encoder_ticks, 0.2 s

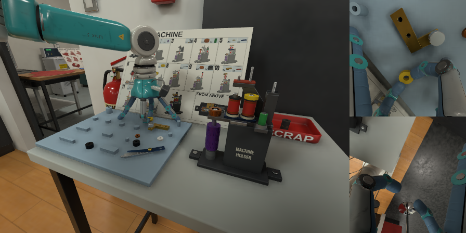R joints 112 71 -91 112 -64 85 -10, 403 -240 245, 0 -1 -100, -34 -94 1, 30, tips 0 -21 111, 94 0 111, 0 22 111, -93 0 111. L joints 70 50 -71 79 -96 81 -121, 532 269 12, -1 -1 -100, -96 -28 1, 16, tips 0 15 111, 88 0 115, 0 -15 111, -88 0 115. Torso joints 469. Base. Head 22 24. Camera 162 35 216, 85 34 -41, 37 -93 0
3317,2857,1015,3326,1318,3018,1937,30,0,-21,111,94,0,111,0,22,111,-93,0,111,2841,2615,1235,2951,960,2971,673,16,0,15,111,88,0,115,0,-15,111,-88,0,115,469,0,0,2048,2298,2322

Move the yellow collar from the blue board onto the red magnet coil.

3318,2857,1015,3327,1318,3018,1937,30,0,-22,111,97,0,108,0,22,111,-97,0,108,2852,2624,1241,2962,970,2983,677,1,0,9,108,85,0,118,0,-7,106,-86,0,117,469,0,0,2048,2298,2322
